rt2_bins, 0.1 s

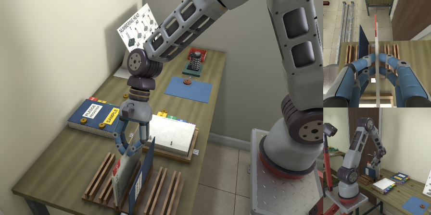R 742 189 178, 1 53 -85, 100 -2 0, 1, tips 18 -8 146, 18 9 146, -18 9 145, -18 -8 146. Base. Camera 548 630 747, 18 -74 -65, -96 -27 5

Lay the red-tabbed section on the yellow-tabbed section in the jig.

0 128 113 135 128 128 128 255 128 128 128 128 128 128 128 128 128 128 128 129 128 128 128
